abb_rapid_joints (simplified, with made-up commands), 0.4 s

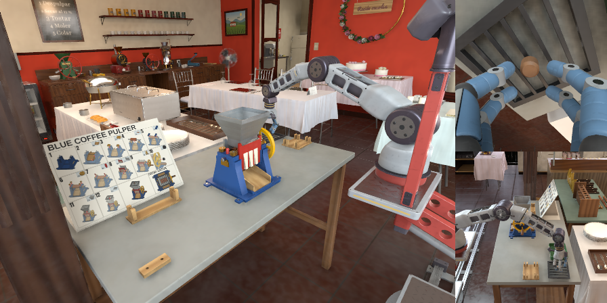R joints 13 63 54 -3 55 -69, 1053 -190 42, 12 -7 -99, 54 84 0, 38, tips 18 -27 147, 18 27 146, -18 27 147, -18 -27 147. Torso joints 369. Base. Camera 108 1061 550, 67 -64 -38, -70 -71 -3
MoveAbsJ [13.3,62.7,54.5,-2.9,55.4,-69.2], v10, fine, tool0;
g_MoveTo 38.2;
Set_thumb [18.4,-26.9,146.8];
Set_index [18.4,27.2,146.4];
Set_middle [-18.4,27.3,146.7];
Set_ring [-18.4,-27.3,146.8];
Set_torso [368.9];
Set_base [0.0,0.0,0.0];

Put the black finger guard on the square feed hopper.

MoveAbsJ [13.3,63.3,54.2,-2.9,55.0,-69.2], v20, fine, tool0;
g_MoveTo 38.3;
Set_thumb [18.3,-27.0,146.8];
Set_index [18.4,27.3,146.4];
Set_middle [-18.4,27.4,146.7];
Set_ring [-18.4,-27.4,146.8];
